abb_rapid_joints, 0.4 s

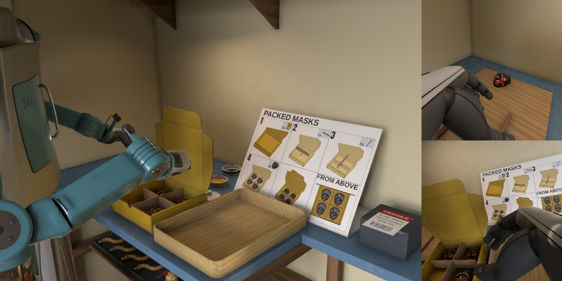R joints 19 25 -32 106 67 -53 26, 403 -6 212, -31 75 -58, 92 38 0, 34, tips 15 22 124, 24 71 125, 6 71 125. L joints -37 46 1 120 -24 -59 149, 329 469 117, 70 -6 -72, -9 -100 0, 45, tips 15 -6 125, 15 -88 126, 6 -43 74. Torso joints 408. Base. Camera 396 -957 571, 13 95 -29, 99 -14 -3
T_ROB_R: MoveAbsJ [19.3,25.1,-32.1,106.1,67.4,-53.0,26.0], vmax, fine, tool0;
T_ROB_R: g_MoveTo 33.9;
T_ROB_R: Set_thumb [14.9,22.2,124.2];
T_ROB_R: Set_index [24.3,71.0,124.9];
T_ROB_R: Set_middle [6.2,71.2,125.0];
T_ROB_L: MoveAbsJ [-37.3,46.1,0.8,120.0,-23.7,-59.1,148.5], vmax, fine, tool0;
T_ROB_L: g_MoveTo 44.6;
T_ROB_L: Set_thumb [15.3,-6.2,124.7];
T_ROB_L: Set_index [14.8,-88.2,126.0];
T_ROB_L: Set_middle [6.3,-43.3,73.8];
Set_torso [407.5];
Set_base [0.0,0.0,0.0];

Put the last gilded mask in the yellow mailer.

T_ROB_R: MoveAbsJ [19.3,25.1,-32.1,106.1,67.5,-52.9,25.9], vmax, fine, tool0;
T_ROB_R: Set_thumb [15.1,22.7,124.2];
T_ROB_L: MoveAbsJ [-27.3,56.6,3.3,106.8,-2.3,-59.1,140.2], vmax, fine, tool0;
T_ROB_L: g_MoveTo 45.0;
T_ROB_L: Set_thumb [15.4,-5.7,124.7];
T_ROB_L: Set_index [14.8,-88.0,126.0];
T_ROB_L: Set_middle [6.3,-43.5,73.7];
